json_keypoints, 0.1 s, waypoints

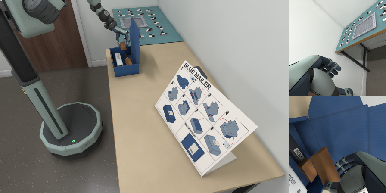R 445 -281 943, -28 -40 -87, 83 -55 -2, 30, tips 14 16 105, 18 58 105, 3 58 105, -10 56 102. L 409 422 1015, 20 4 -98, -96 -21 -20, 45, tips 13 -11 105, 17 -69 106, 3 -68 106, -10 -69 102. Base. Camera -193 -1106 1511, 50 49 -71, 71 -71 1
{"right": {"points": [478.6, -233.4, 1047.5, 424.1, -267.2, 943.1, 465.5, -294.7, 942.3], "thumb": [14.0, 15.7, 104.7], "index": [18.4, 57.9, 105.5], "middle": [3.3, 58.2, 105.2], "ring": [-9.8, 55.8, 102.3]}, "left": {"points": [384.6, 417.1, 1132.8, 377.3, 415.4, 1008.6, 439.7, 429.0, 1021.9], "thumb": [12.5, -10.5, 104.6], "index": [17.3, -68.6, 105.7], "middle": [3.0, -68.0, 105.6], "ring": [-10.3, -68.5, 102.3]}, "base": [0.0, 0.0, 0.000]}

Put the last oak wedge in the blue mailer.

{"right": {"points": [513.0, -204.1, 996.5, 467.7, -244.2, 891.3, 498.3, -262.2, 891.0], "thumb": [14.0, 54.7, 88.7], "index": [17.0, 35.1, 96.7], "middle": [3.8, 44.0, 98.9], "ring": [-9.7, 50.6, 100.2]}, "left": {"points": [384.5, 417.6, 1132.6, 377.2, 416.0, 1008.4, 439.9, 428.8, 1021.8], "thumb": [12.1, -10.4, 104.2], "index": [17.4, -68.8, 105.7], "middle": [3.0, -67.9, 105.6], "ring": [-10.3, -68.3, 102.3]}, "base": [0.0, 0.5, 0.000]}
